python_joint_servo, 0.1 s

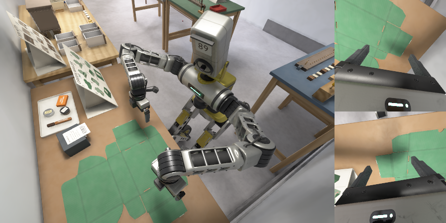R joints 113 33 -91 104 -69 96 -107, 395 -99 138, 2 0 -100, 1 100 0, 110. L joints 125 38 -112 68 -62 100 -149, 514 265 196, -1 -5 -100, -5 100 -5, 110. Torso joints 233. Base. Camera 622 379 806, -40 -47 -79, -79 62 3
right.servo_j([1.970, 0.570, -1.584, 1.823, -1.208, 1.674, -1.864])
right.gripper.move(0.110)
left.servo_j([2.181, 0.656, -1.959, 1.181, -1.082, 1.738, -2.606])
left.gripper.move(0.110)
torso.move(0.233)
base.move(0.000, 0.000, 0.000)

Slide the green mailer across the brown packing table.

right.servo_j([1.949, 0.458, -1.606, 1.739, -1.289, 1.630, -1.834])
right.gripper.move(0.107)
left.servo_j([2.104, 0.729, -1.916, 1.174, -0.968, 1.637, -2.438])
left.gripper.move(0.070)
base.move(0.000, 0.000, 0.001)
